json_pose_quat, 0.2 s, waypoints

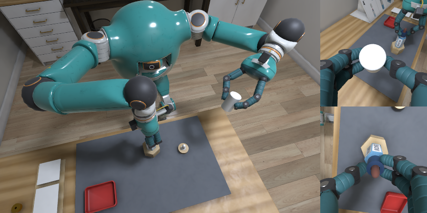R 519 -150 976, 0 0 -100, 99 17 0, 17, tips 0 -17 145, 12 17 146, -12 16 146. L 551 102 1096, 35 -79 -51, -92 -40 0, 25, tips 0 21 145, 12 -21 146, -12 -21 146. Base. Camera 744 -187 1496, -52 18 -84, 35 94 -1
{"right": {"position": [0.519, -0.150, 0.976], "rotation": [0.000, -0.645, -0.764, -0.003], "gripper": 0.017, "thumb": [0.000, -0.017, 0.145], "index": [0.012, 0.017, 0.146], "middle": [-0.012, 0.016, 0.146]}, "left": {"position": [0.551, 0.102, 1.096], "rotation": [0.270, 0.727, -0.476, 0.415], "gripper": 0.025, "thumb": [0.000, 0.021, 0.145], "index": [0.012, -0.021, 0.146], "middle": [-0.012, -0.021, 0.146]}, "base": [0.000, 0.000, 0.000]}

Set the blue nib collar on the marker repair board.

{"right": {"position": [0.520, -0.151, 0.976], "rotation": [-0.005, -0.449, -0.893, 0.000], "gripper": 0.002, "thumb": [0.000, -0.009, 0.142], "index": [0.012, 0.009, 0.143], "middle": [-0.012, 0.010, 0.144]}, "left": {"gripper": 0.010, "thumb": [0.000, -0.002, 0.135], "index": [0.012, 0.001, 0.138], "middle": [-0.012, -0.001, 0.139]}}
